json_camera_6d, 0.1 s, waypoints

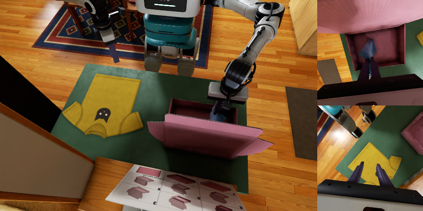R -208 -235 865, 5 49 87, 38 80 -47, 48. L 248 25 768, 5 48 87, -98 -16 14, 7. Base. Camera 903, -5 -49 -87
{"right": {"position": [-0.208, -0.235, 0.865], "rotation": [0.925, -0.351, 0.144, 0.377, 0.800, -0.467], "gripper": 0.048}, "left": {"position": [0.248, 0.025, 0.768], "rotation": [-0.211, 0.859, -0.466, -0.976, -0.163, 0.143], "gripper": 0.007}, "base": [0.000, 0.000, 0.000]}

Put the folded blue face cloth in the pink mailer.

{"right": {"position": [-0.208, -0.235, 0.865], "rotation": [0.927, -0.347, 0.143, 0.372, 0.803, -0.466], "gripper": 0.048}, "left": {"position": [0.268, 0.036, 0.778], "rotation": [-0.210, 0.862, -0.462, -0.977, -0.161, 0.144], "gripper": 0.008}, "base": [0.000, 0.000, 0.000]}
